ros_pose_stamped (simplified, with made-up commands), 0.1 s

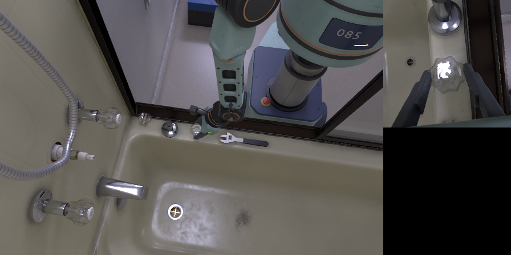R 329 -383 422, 4 -46 -89, -100 -10 0, 48. Camera 730 -337 1373, -40 -6 -92, -15 99 0
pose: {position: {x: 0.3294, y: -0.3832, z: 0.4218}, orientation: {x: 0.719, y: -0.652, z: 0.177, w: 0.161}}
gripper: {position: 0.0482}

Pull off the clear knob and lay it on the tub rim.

pose: {position: {x: 0.3285, y: -0.3823, z: 0.4064}, orientation: {x: 0.720, y: -0.652, z: 0.177, w: 0.161}}
gripper: {position: 0.0384}
